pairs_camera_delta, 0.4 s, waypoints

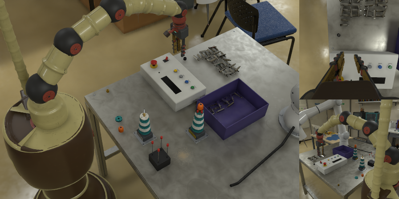R 164 -263 2038, 8 63 77, 60 59 -54, 35. Base. Camera 1498, -1 -67 -74

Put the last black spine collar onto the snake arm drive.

position x=+36 y=-39 z=+83 rotation rx=+1.1 ry=+0.2 rz=-1.6
